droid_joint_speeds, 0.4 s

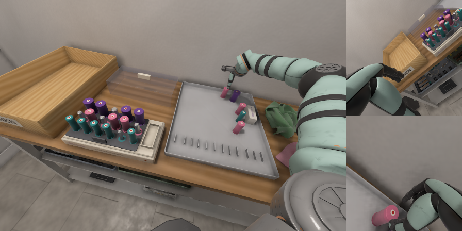R joints 90 85 -102 59 -108 51 -142, 591 -636 893, 0 0 -100, 69 -73 0, 26, tips 13 13 104, 12 66 105, 5 36 62. L joints -24 102 57 99 141 -87 11, 439 431 1094, 0 0 -100, -87 50 0, 81, tips 13 10 103, 18 -89 104, 3 -90 105. Torso joints 182. Base. Head -27 37. Camera 176 -40 1299, 58 -36 -73, -44 -89 9

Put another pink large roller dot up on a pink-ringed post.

[-0.08, -0.04, 0.00, -0.01, -0.01, -0.09, 0.09, 0.68, 0.000, 0.000, 0.000, 0.000, 0.000, 0.000, 0.000, 0.000, 0.000, 0.00, 0.00, 0.00, 0.00, 0.00, 0.00, 0.00, 0.00, 0.000, 0.000, 0.000, 0.000, 0.000, 0.000, 0.000, 0.000, 0.000, 0.000, 0.000, 0.000, 0.000, 0.00, 0.00]
